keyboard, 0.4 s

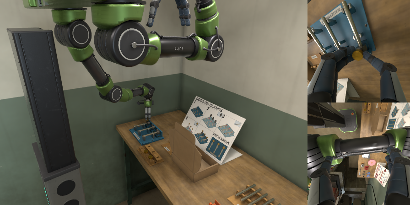R 49 11 686, 0 100 0, 80 0 60, 126, tips 0 -75 146, 12 74 147, -12 74 147. L -45 702 1356, -1 97 -25, -2 25 97, 16, tips 0 18 145, 12 -16 146, -12 -15 146. Base. Camera 1642, 0 39 92, 100 0 0

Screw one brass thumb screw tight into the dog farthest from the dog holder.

L> d1 e17 x15
